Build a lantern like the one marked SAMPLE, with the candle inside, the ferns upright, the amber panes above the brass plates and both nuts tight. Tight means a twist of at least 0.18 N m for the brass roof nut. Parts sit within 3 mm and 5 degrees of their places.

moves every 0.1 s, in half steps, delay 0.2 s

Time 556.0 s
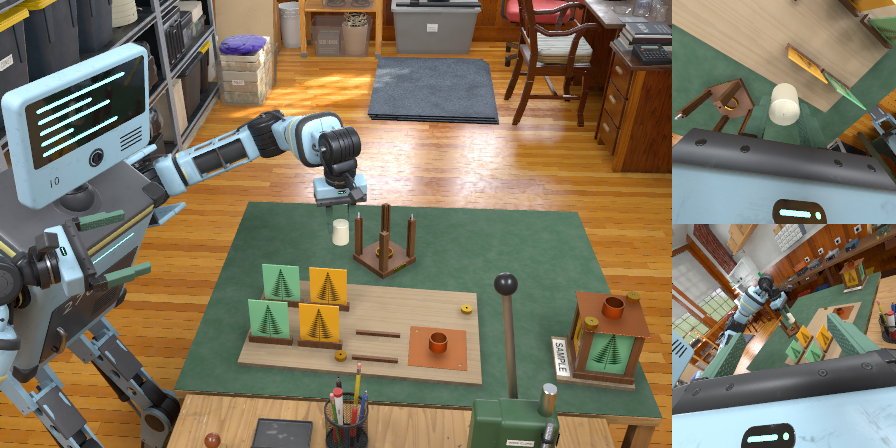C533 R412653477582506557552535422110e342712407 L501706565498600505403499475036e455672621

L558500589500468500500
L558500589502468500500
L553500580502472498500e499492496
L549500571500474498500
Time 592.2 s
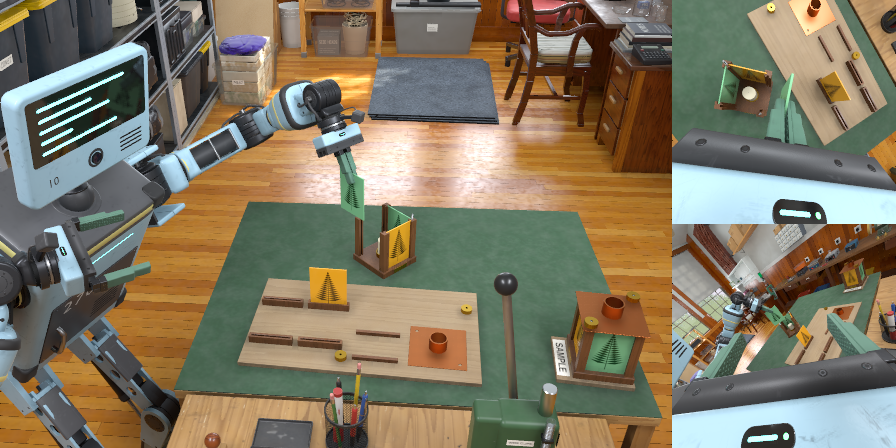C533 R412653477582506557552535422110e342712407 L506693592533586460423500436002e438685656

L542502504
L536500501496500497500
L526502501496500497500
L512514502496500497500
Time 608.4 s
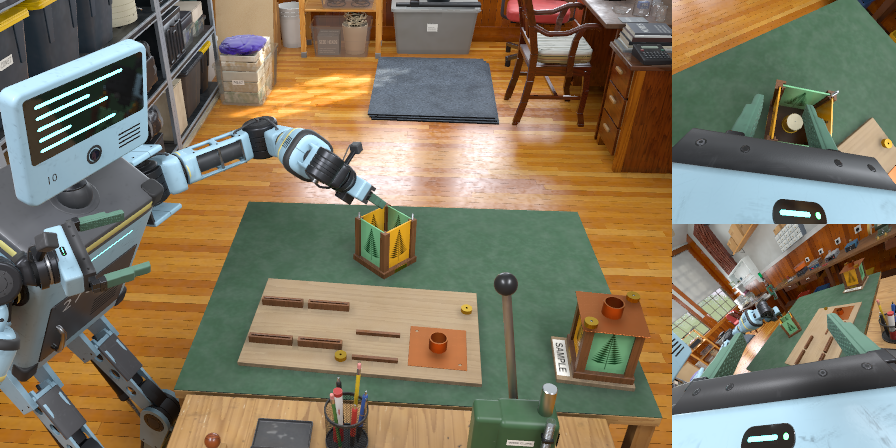C533 R412653477582506557552535422110e341712407 L520713606557570543560500420065e447686646

L528494400500534498500
L530498392500536498500
L530500392500538498500
L530500392500538498500
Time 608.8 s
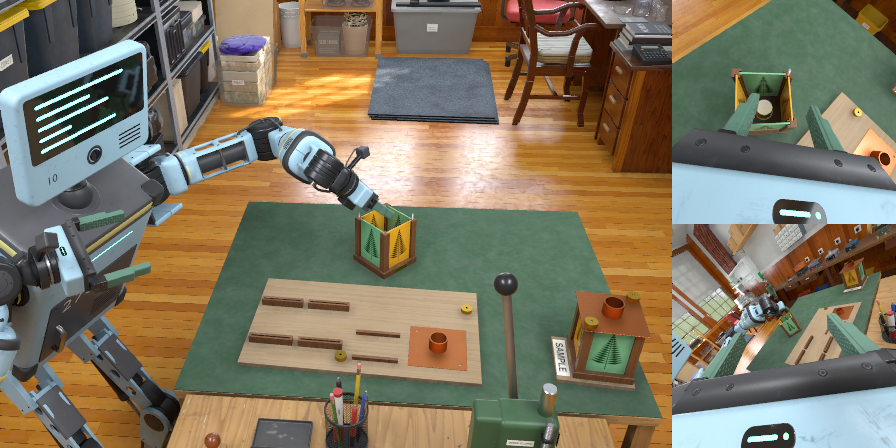C533 R412653477582506557551535422110e342712407 L526711585567569528539500408065e452684636

L530500392500538498500e519490447
L528500393500538498500
L528498391498538498500
L528500393498538498500
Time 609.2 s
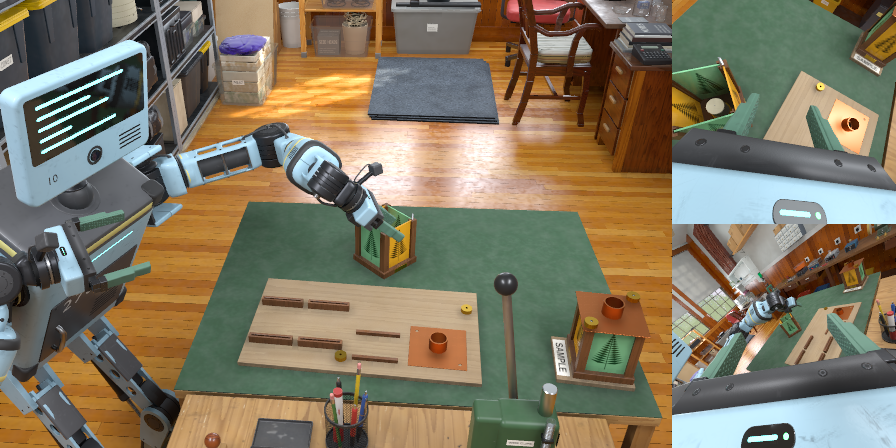C533 R412653477582506557551535422110e342712407 L533711562572568508511500401065e457683624

L528500393500538498500
L526500391500538498500
L525502395498536498500
L524510403498534498500
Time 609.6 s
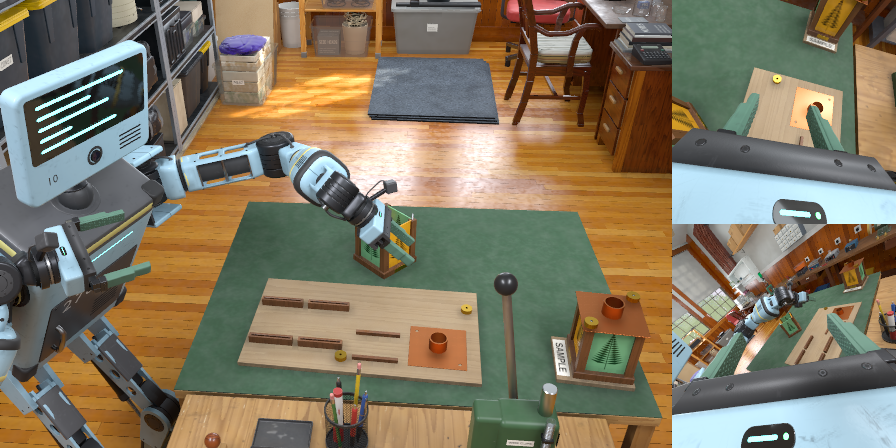C533 R412653477582506557551535422110e342712407 L538711538572568488483500401065e460684610

L521522416500530498500
L515546438500522498500
L510568461498514500500
L506582483498508500500e504534493
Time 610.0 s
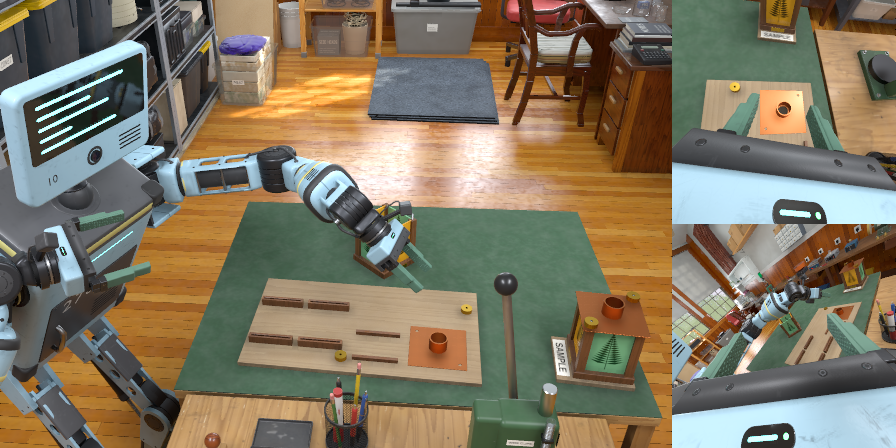C533 R412653477582506557551535422110e342712407 L543716520569567472462500407065e461687597

L503582495
L500566500
L500548502
L500524500
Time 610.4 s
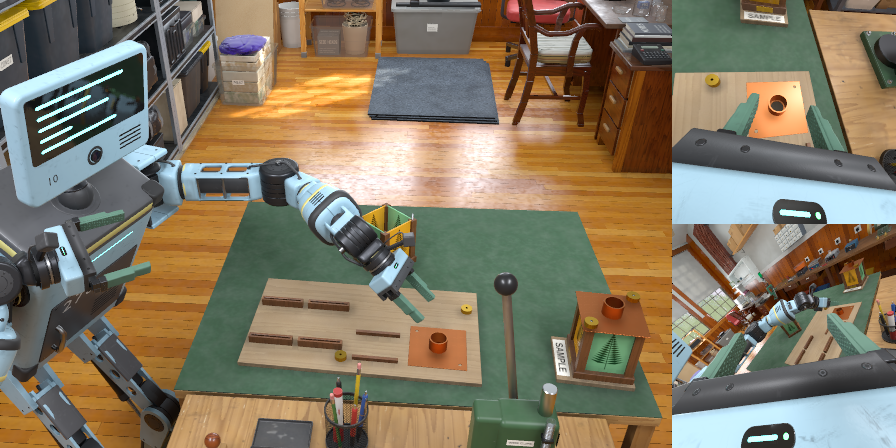C533 R412653477582506557552535422110e342712407 L543733517568567470459500409065e461695597

hold
L500500500
hold
L502502500
L511516498
L517532495500498500500
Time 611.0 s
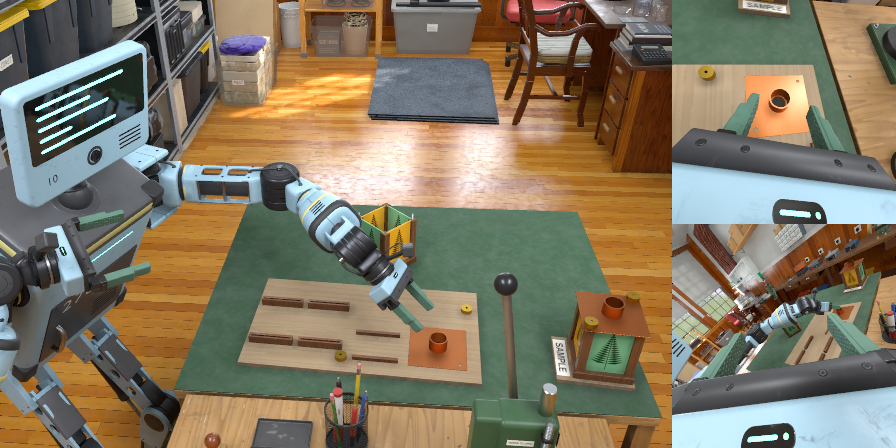C533 R412653477582506557552535422110e342712407 L543736517568567469459500409065e461697597

L524544493
L526546491
L524544491
L522540490
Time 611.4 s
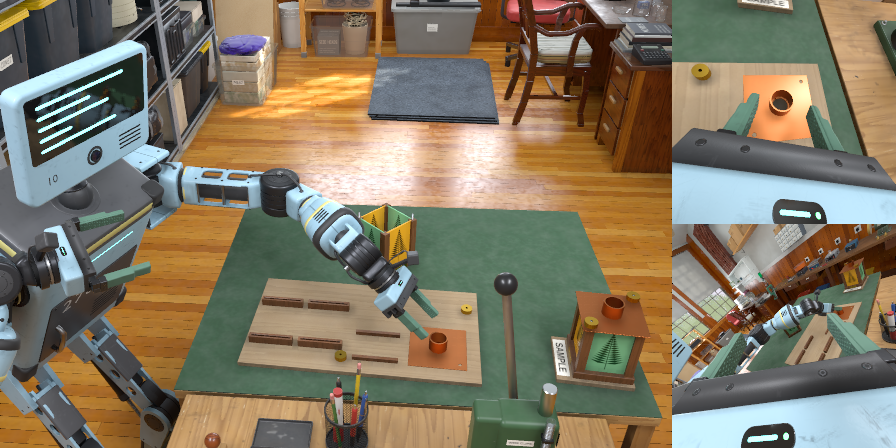C533 R412653477582506557551535422110e342712407 L548743516568567470460500408065e461701590

L520532492
L513524495
L507512497
hold
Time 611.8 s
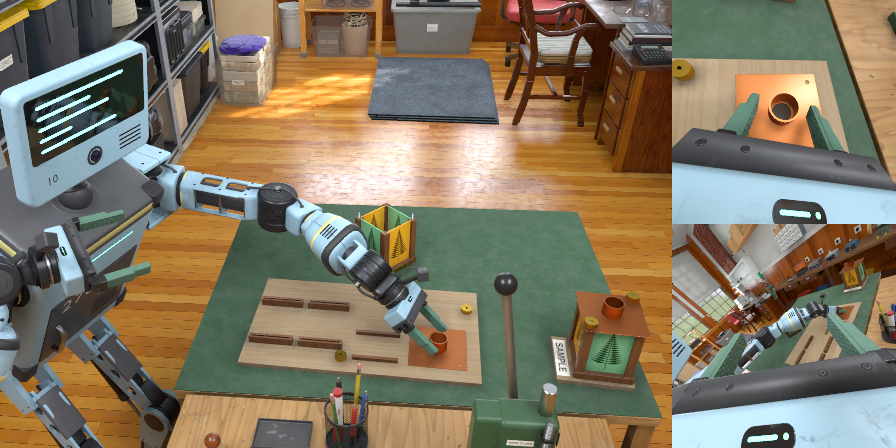C533 R412653477582506557551535422110e342712407 L552751514568567470460500408065e459705583

hold
L500500502502500500460
L502500500502500500460
L500500500500500500460
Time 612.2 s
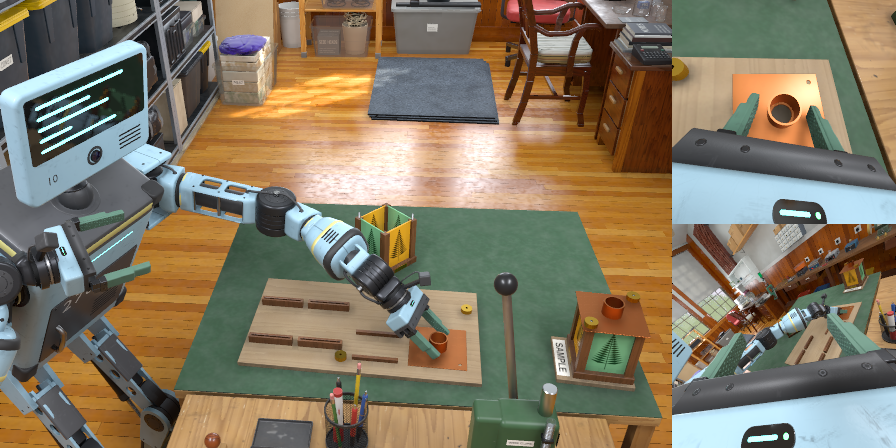C533 R412653477582506557552535422110e342712407 L553752514568567470460500408065e459705582

L500500500500500500460
L500500500500500500490
L500500500500500500490
L500500500500500500490
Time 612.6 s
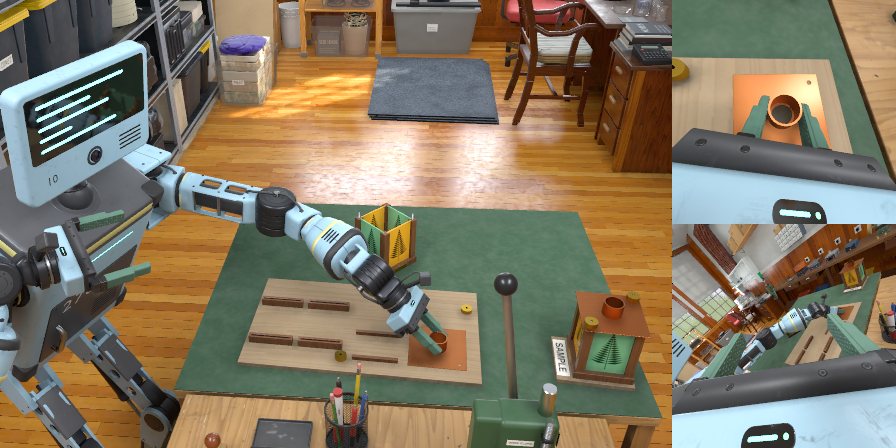C533 R412653477582506557552535422110e342712407 L553752514568567470460500408039e459705582

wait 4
L500474500
L500446500
L500412500
L496398501
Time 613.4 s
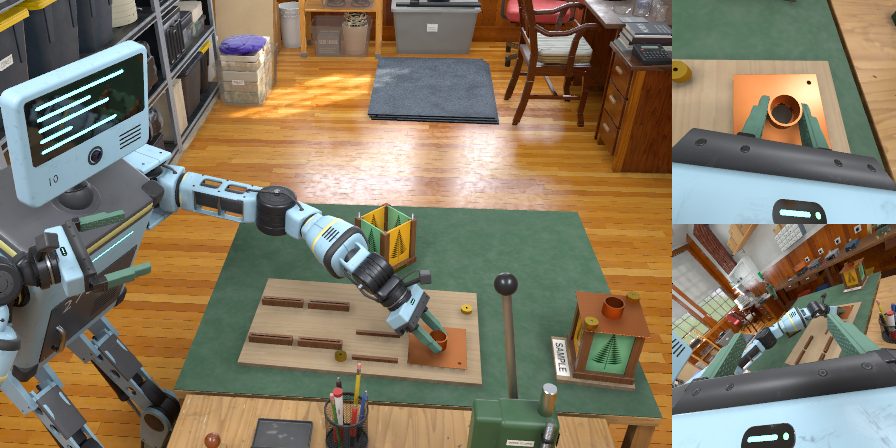C533 R412653477582506557552535422110e342712407 L553747514568567470460500408039e459703583

L496390509498496500500
L492398521500492500500
L485416542500484500500
L477434563500478500500e504456562
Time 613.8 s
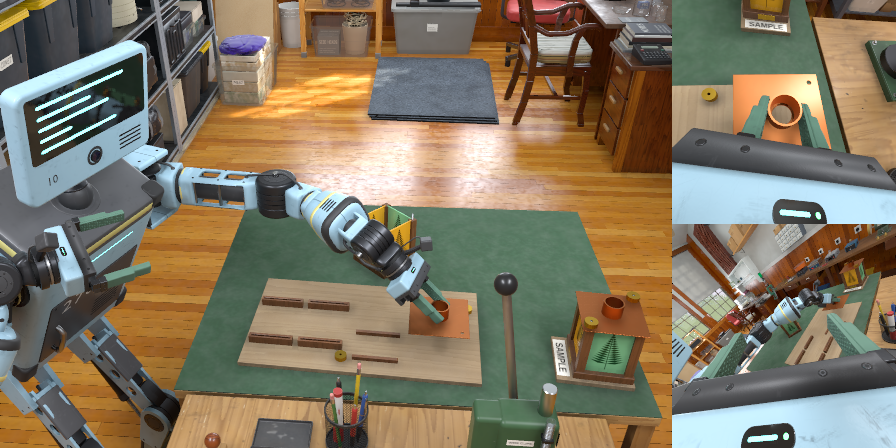C533 R412653477582506557552535422110e342712407 L552725516569567472463500407039e460692587

L471458584500470500500
L466476597498466500500
L463492601500464500500
L463494603500462500500
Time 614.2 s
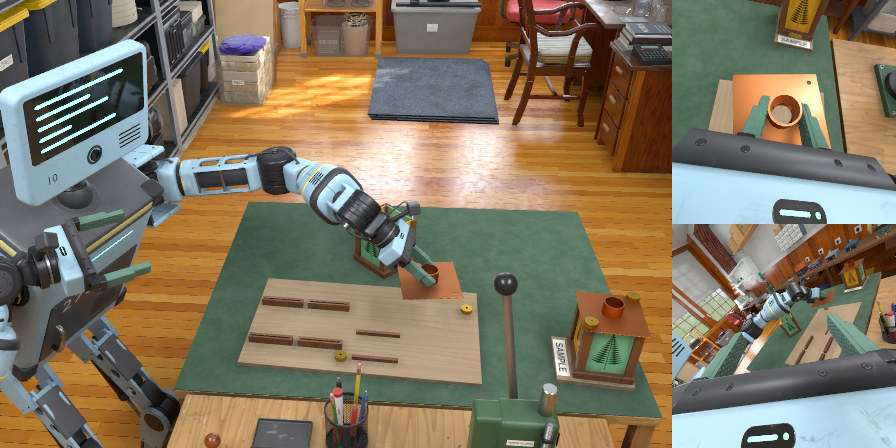C533 R412653477582506557552535422110e341712407 L546715533573567487483500401039e461685602

L461494604500462500500
L461496604500462500500
L461496604500462500500
L461496602500464500500e483494556
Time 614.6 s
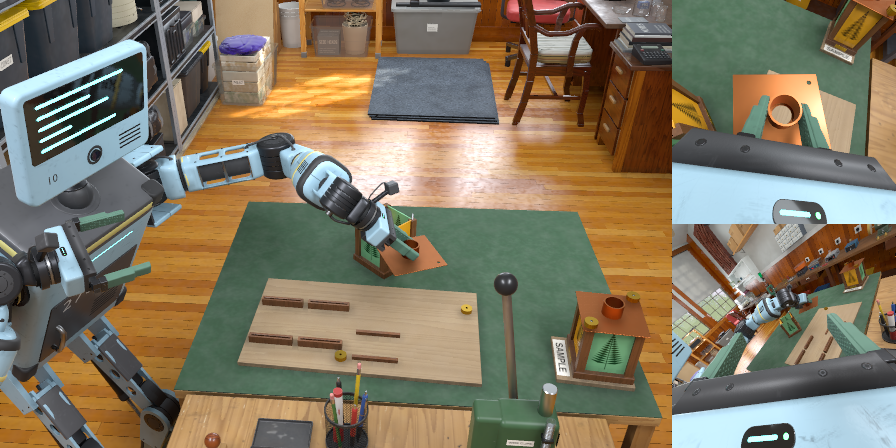C533 R412653477582506557552535422110e341712407 L537714556574567508511500401039e459684618

L465496593500466500500e484496550
L467496583500470500500e485500542
L475496562500476500500e487498532
L481498545502484500500
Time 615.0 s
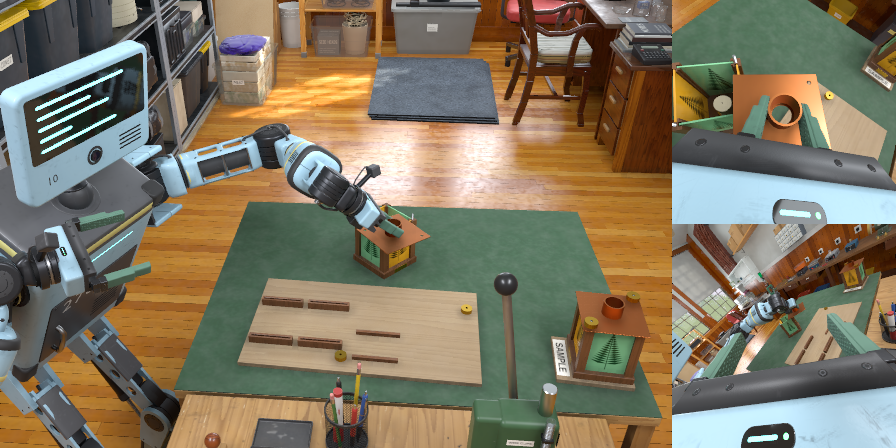C533 R412653477582506557552535422110e342712407 L529713576570567526535499406039e455684629

L489500522502490500500
L496502507500496500500
L500500500
hold
